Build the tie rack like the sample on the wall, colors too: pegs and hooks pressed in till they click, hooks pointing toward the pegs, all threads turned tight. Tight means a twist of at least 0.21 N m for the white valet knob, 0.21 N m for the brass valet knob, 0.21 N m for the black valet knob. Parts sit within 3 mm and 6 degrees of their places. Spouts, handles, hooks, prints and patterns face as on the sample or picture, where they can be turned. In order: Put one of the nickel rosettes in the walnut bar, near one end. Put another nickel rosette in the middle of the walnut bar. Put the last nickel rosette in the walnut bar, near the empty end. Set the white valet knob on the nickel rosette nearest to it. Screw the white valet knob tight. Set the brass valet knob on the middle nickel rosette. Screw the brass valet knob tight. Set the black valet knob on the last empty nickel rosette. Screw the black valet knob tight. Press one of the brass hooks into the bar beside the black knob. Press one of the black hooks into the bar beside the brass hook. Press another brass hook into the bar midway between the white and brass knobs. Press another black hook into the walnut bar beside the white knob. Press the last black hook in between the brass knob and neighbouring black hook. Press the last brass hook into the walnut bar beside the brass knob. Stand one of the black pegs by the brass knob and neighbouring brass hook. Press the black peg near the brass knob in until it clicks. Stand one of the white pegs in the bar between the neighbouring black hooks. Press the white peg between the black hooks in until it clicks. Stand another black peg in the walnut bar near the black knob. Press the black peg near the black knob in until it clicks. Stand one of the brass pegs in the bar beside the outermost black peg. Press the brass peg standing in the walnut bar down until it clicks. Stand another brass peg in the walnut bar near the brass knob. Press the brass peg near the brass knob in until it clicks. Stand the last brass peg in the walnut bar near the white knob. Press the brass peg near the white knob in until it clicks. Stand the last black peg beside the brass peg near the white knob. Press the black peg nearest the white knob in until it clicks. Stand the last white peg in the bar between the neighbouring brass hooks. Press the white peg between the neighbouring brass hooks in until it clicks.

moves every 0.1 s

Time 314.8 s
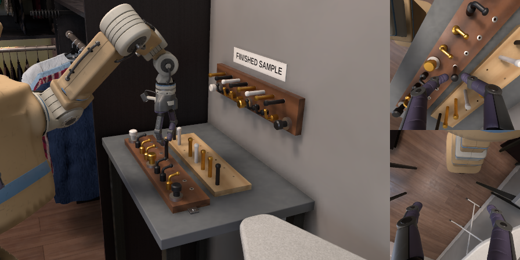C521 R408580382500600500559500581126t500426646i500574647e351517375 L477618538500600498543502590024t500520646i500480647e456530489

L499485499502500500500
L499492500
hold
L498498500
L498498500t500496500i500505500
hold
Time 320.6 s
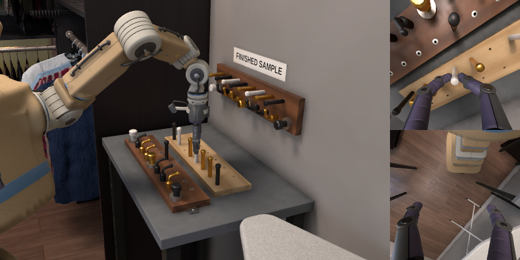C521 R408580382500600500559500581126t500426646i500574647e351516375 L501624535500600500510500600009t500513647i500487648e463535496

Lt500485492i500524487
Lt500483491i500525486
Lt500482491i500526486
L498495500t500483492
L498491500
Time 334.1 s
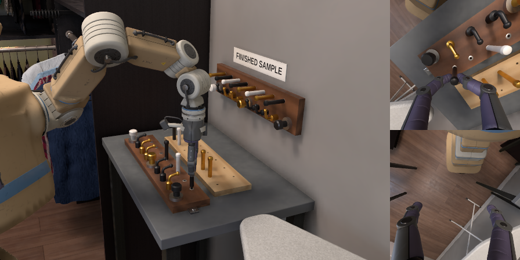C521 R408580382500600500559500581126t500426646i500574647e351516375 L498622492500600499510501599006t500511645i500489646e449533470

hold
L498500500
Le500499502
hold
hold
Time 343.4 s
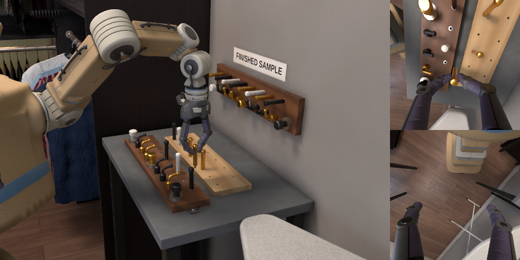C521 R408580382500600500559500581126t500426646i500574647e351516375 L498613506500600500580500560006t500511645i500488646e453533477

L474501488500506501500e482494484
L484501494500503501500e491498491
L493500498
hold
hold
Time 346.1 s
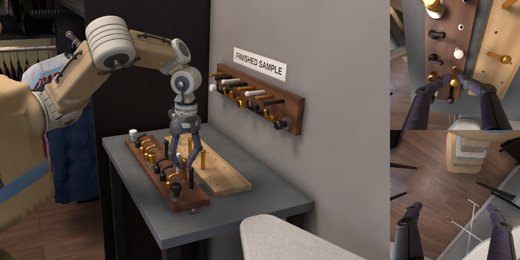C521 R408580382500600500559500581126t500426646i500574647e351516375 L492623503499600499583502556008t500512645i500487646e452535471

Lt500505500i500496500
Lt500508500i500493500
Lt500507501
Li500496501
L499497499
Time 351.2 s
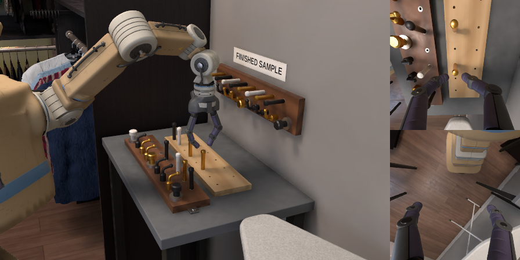C521 R408580382500600500559500581126t500426646i500574647e351516375 L505615523500600500591500541024t500521646i500480647e461534490

L500512499
L500516499
L499516500
L498513500
L498508500
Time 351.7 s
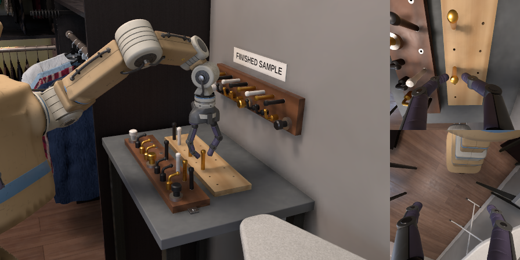C521 R408580382500600500559500581126t500426646i500574647e351516375 L506624523500600500591500541024t500521646i500480647e464539489

L498503500
hold
hold
Lt500495500i500506500
hold
Lt500495500i500506500
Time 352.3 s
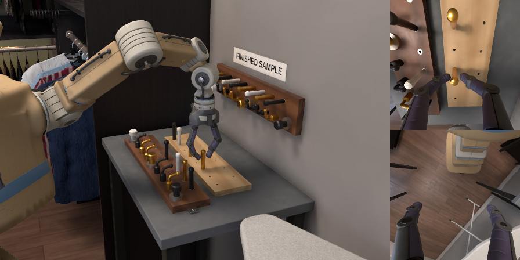C521 R408580382500600500559500581126t500426646i500574647e351516375 L506625523500600500591500541016t500517646i500485647e465539488

Lt500495500i500506500
Lt500495500i500506500
Lt500495500i500506500
Lt500497499i500506498
Lt500491495i500515492
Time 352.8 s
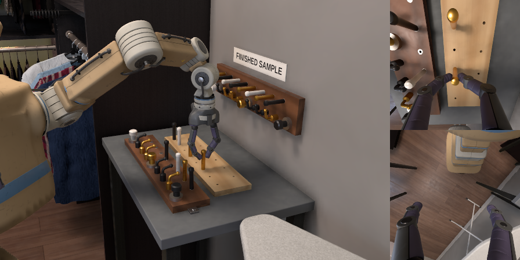C521 R408580382500600500559500581126t500426646i500574647e351516375 L506625523500600500591500541008t500513647i500489648e465539488

Lt500485492i500524487
Lt500483491i500525486
Lt500483492
L498495499
L498490499
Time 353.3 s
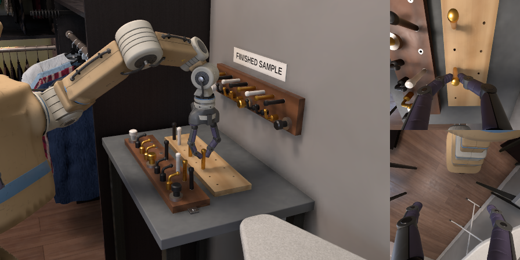C521 R408580382500600500559500581126t500426646i500574647e351516375 L506624523500600500591500541006t500512645i500490646e464539488

L499484500e494491504
L496480500e491488504
L482477502
L467476504
L457485504
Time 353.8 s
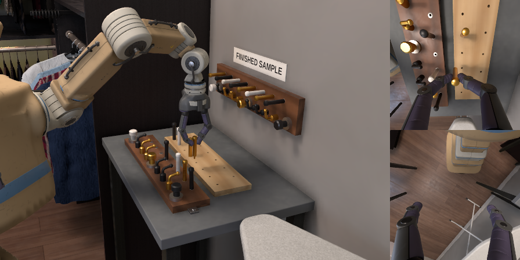C521 R408580382500600500559500581126t500426646i500574647e350516375 L496613524501600500591500541006t500512645i500490646e458532487

L452494504500501501500
L462500504
L474502503
L486502502
hold
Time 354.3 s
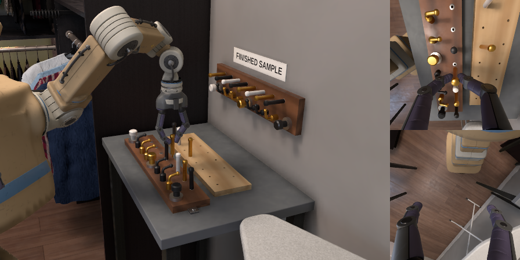C521 R408580382500600500559500581126t500426646i500574647e351516375 L482614526500600500592500540006t500512645i500490646e454531480

hold
hold
L498506500
L498513500
L498514500
L498511500
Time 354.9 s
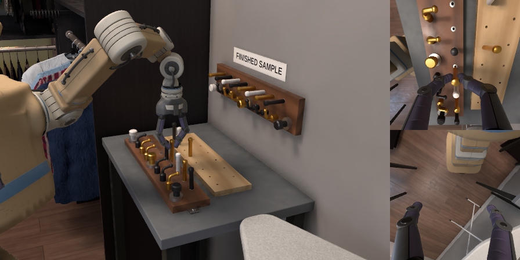C521 R408580382500600500559500581126t500426646i500574647e351516375 L482619526499600500592501540006t500512645i500490646e456534480

L498507500
L498504499
L499503499
L499502500
L499501500
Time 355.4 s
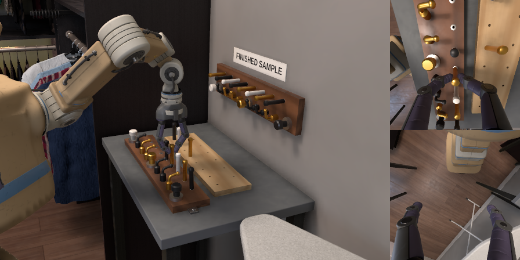C521 R408580382500600500559500581126t500426646i500574647e351516375 L482622526500600500591500540006t500512645i500490646e458536480

hold
hold
L498503500t500481490i500528484
L498506500t500478489i500531481
L499505500i500532481
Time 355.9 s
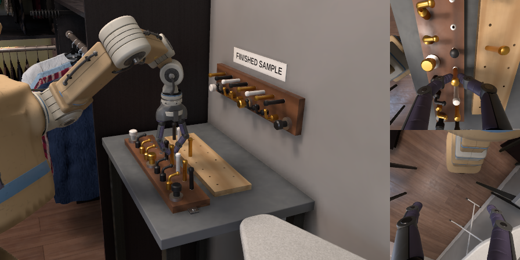C521 R408580382500600500559500581126t500426646i500574647e351516375 L482623526500600500592500540005t500512645i500490646e458536480

L499504500t500478489
L499502500i500532481
L499500500t500483492i500525487
Lt500494498i500509497
Lt500501500i500499500
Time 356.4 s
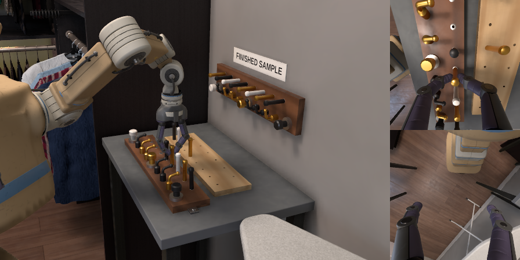C521 R408580382500600500559500581126t500426646i500574647e351516375 L482623526500600500592500540006t500512645i500489646e458536480

Lt500503500i500497500
Lt500505500i500496500
Lt500508500i500491500
hold
Lt500503500i500495500
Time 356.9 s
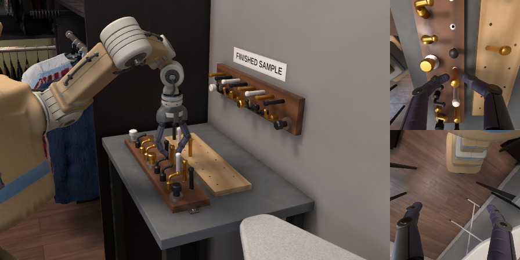C521 R408580382500600500559500581126t500426646i500574647e351516375 L482624526499600500592501540024t500521645i500481647e459537480

L498497500
L498494500
L499489500t500500501
L499484499
L499481499
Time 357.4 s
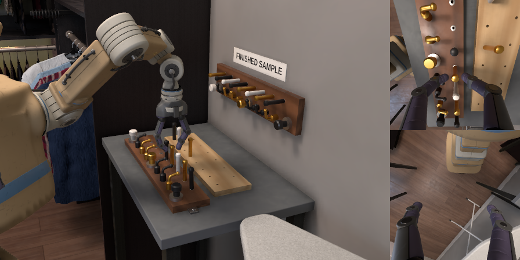C521 R408580382500600500559500581126t500426646i500574647e351516375 L482619526500600500592500540024t500521646i500480647e457534480

L499482500
L498485500
L498491500
hold
hold
Lt500494500i500505500
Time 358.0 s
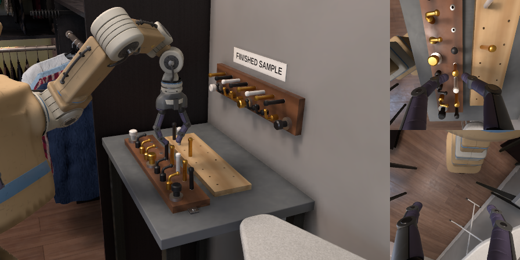C521 R408580382500600500559500581126t500426646i500574647e351516375 L482614526500600500592501540024t500521646i500480647e454532480

hold
Lt500494500i500505500
Lt500494500i500505500
Lt500494500i500505500
Lt500494500i500505500
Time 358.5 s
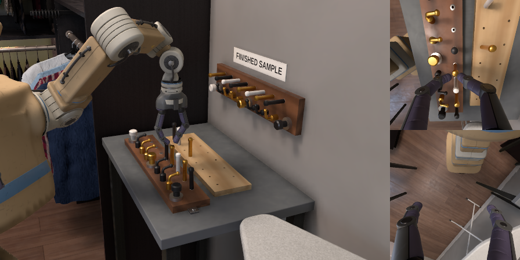C521 R408580382500600500559500581126t500426646i500574647e351516375 L482614526499600500592501540008t500511646i500487647e454532480

Lt500494500i500505500
Lt500495500i500505500
Li500505500
L499502500t500498499i500501499
L499506500t500492496i500511495
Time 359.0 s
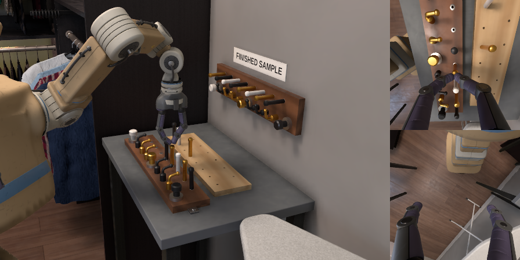C521 R408580382500600500559500581126t500426646i500574647e351516375 L482615526500600500592501540000t500506647i500492647e454532480

L498508499t500490496i500513494e502503498
L498507499t500495499i500506498
L498509500t500494498i500510497
L499508500
L499507500500500500500t500493497i500510496
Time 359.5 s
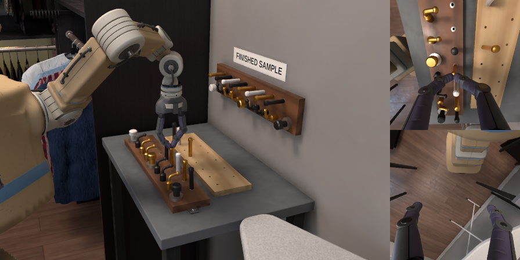C521 R408580382500600500559500581126t500426646i500574647e351517375 L482617526500600500592500540000t500504646i500490648e455533480

Lt500493497i500513495
L498503500t500492497i500514494
L498500500t500491496i500516493
hold
Lt500490495i500518492
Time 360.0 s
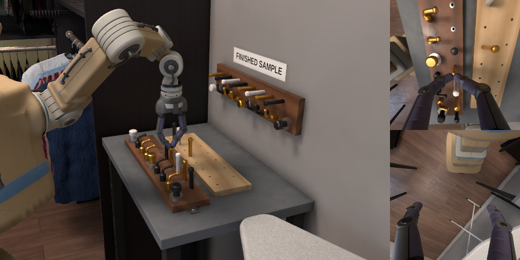C521 R408580382500600500559500581126t500426646i500574647e351517375 L482617526500600500592500540000t500504646i500490647e455533480

Lt500489494i500519491
Lt500488494i500520490
L499499500
L499493500t500495496i500513493
L501485503t500507499i500500497
L509484517t500517501i500489500
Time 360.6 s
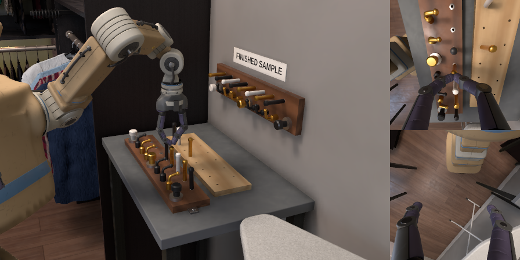C521 R408580382500600500559500581126t500426646i500574647e351517375 L483614527500600500592500540000t500505645i500492646e454531481

L519488532t500516501i500487501
L524496539
L524502538t500504500
L516506527
L509507515
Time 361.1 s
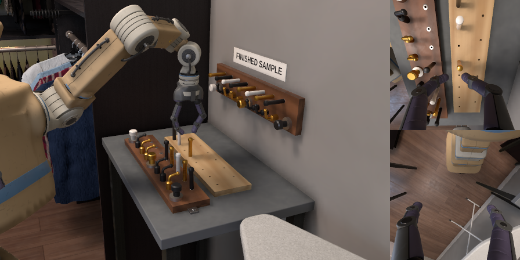C521 R408580382500600500559500581126t500426646i500574647e351517375 L494614544499600499592501540025t500521646i500480647e461532501

L503505506
L500501502
hold
hold
L498505500
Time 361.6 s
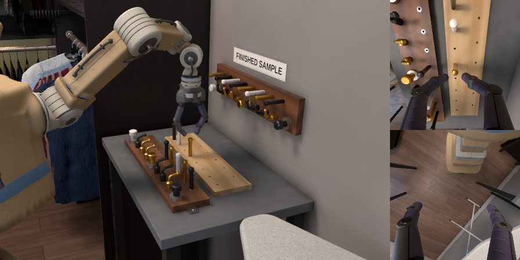C521 R408580382500600500559500581126t500426646i500574647e351517375 L496616546500600500592500540025t500521646i500480647e462533502

L499512499
L499516499
L499516500
L498512500
L498507500500499499500
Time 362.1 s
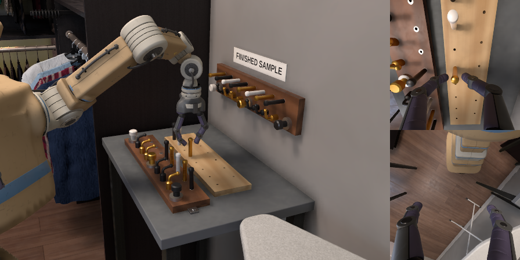C521 R408580382500600500559500581126t500426646i500574647e351517375 L496624546500600500591500540025t500521646i500480647e466538501

L499503500
hold
hold
Lt500495500i500505500
hold
Lt500495500i500505500
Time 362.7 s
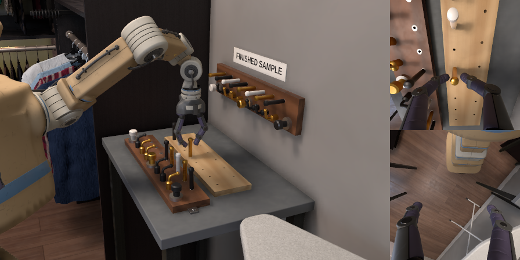C521 R408580382500600500559500581126t500426646i500574647e351517375 L496625546500600500591500541019t500518646i500482647e466538501

Lt500495500i500505500
Lt500495500i500505500
Lt500495500i500505500
Lt500495500i500506500
Lt500495497i500509496
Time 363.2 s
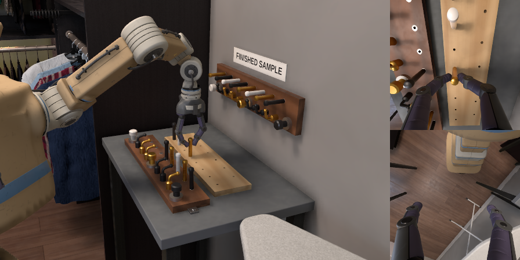C521 R408580382500600500559500581126t500426646i500574647e351517375 L496625546500600500591500541009t500512647i500487647e466538501

Lt500489494i500519491
Lt500484491i500526485
L498498500i500524487
L498495499t500483492
L498491499
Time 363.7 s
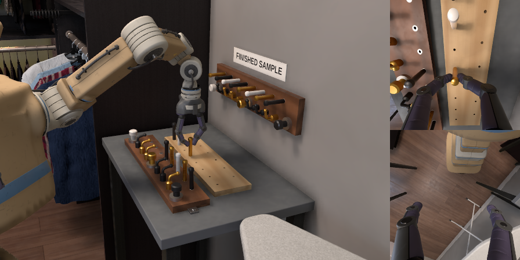C521 R408580382500600500559500581126t500426646i500574647e351517375 L496624546500600500591500541006t500511645i500489646e466538501

L498485500
L497481501
L487479508
L476478517
L466484523
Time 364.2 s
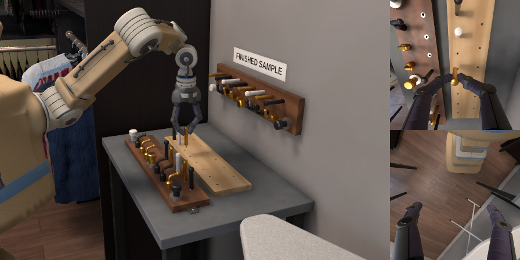C521 R408580382500600500559500581126t500426646i500574647e351517375 L491615550501600500591499541006t500511645i500489646e462533503

L461492527500500501500e494494513
L460496528
L460498528
L461499527
L464500525
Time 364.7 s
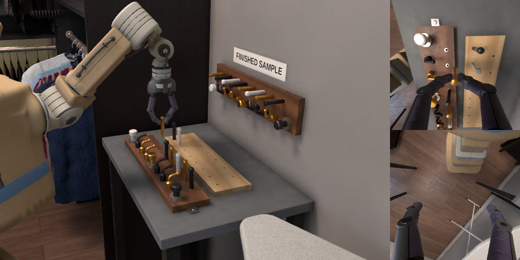C521 R408580382500600500559500581126t500426646i500574647e351517375 L470613565500600500591500541006t500511645i500489646e459531512

L472501519500500501500
L481501512
L490500506
L496499501
hold
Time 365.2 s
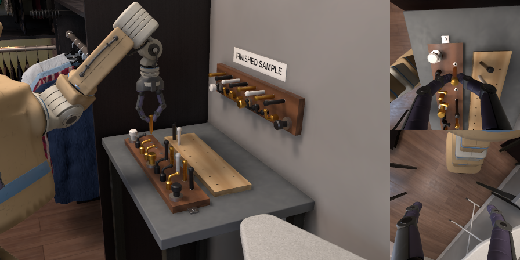C521 R408580382500600500559500581126t500426646i500574647e351517375 L462614572499600499591501541006t500511645i500489646e459531518

hold
L499506501
L499513501
L499515501
L498511500
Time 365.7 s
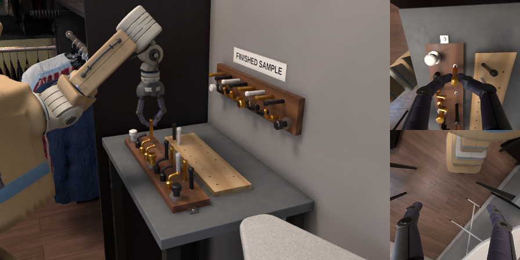C521 R408580382500600500559500581126t500426646i500574647e351517375 L462619572499600499591501541006t500511645i500489646e461534519

L498507499
L499504499
L499503500
L498502500
L498501500
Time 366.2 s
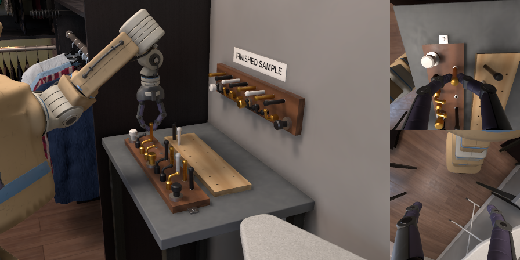C521 R408580382500600500559500581126t500426646i500574647e351517375 L462622572499600500591501541005t500511645i500489646e463536519

hold
hold
L499503499t500481491i500528485
L499506499t500479489i500531482
L499506500t500478488i500532481
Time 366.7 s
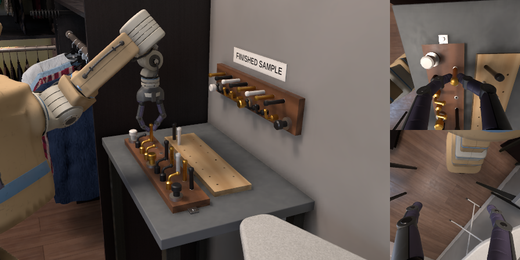C521 R408580382500600500559500581126t500426646i500574647e351517375 L462623572499600500591501541005t500511645i500489646e463536519

hold
L499502500t500479489
L499501499t500484493i500525487
L500500499t500494498i500509497
Lt500501500i500499500
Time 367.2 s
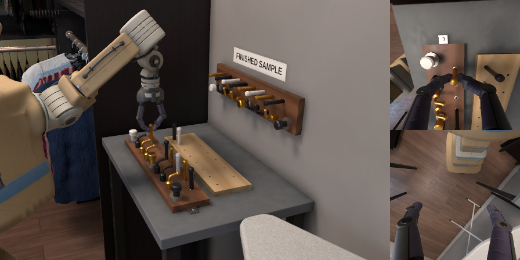C521 R408580382500600500559500581126t500426646i500574647e351517375 L462623572499600500591501541006t500511645i500489646e463536520

L499501499t500503500i500497500
Lt500505500i500496500
Lt500508500i500493500
hold
Lt500504501i500496500
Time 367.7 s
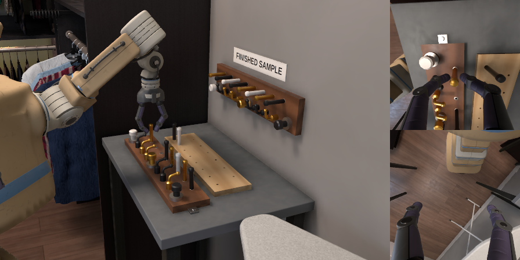C521 R408580382500600500559500581126t500426646i500574647e351517375 L462624572499600500591501541021t500519645i500482646e463536519

L499497500
L499494500
L498489500
L498484500
L498481500
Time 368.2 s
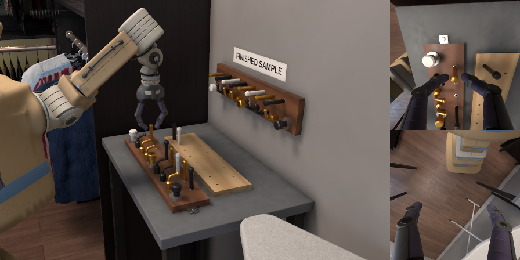C521 R408580382500600500559500581126t500426646i500574647e351517375 L462620572499600500591501541024t500520646i500480646e462534519

L498482500
L498486499500500499500
L498492499
hold
L499498500
Lt500495500i500505500
